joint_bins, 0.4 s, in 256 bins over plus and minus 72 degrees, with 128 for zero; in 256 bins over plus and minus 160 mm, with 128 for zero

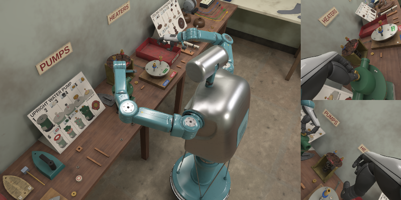R joints 94 72 -54 128 62 -68 46, 540 -267 334, 42 9 -90, 89 19 43, 32, tips 16 14 109, 16 80 109, 6 43 75. L joints 110 26 -83 76 88 -65 11, 641 71 256, 1 0 -100, -75 66 -1, 0, tips 20 -39 124, 20 -56 126, 5 -48 124. Torso joints 211. Base. Camera -139 953 1347, 36 -57 -74, -84 -54 0

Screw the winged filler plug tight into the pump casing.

128 128 128 128 128 128 128 87 128 128 128 128 128 128 128 128 128 134 127 120 135 115 125 165 8 131 147 134 128 112 132 128 125 128 129 128 128 128
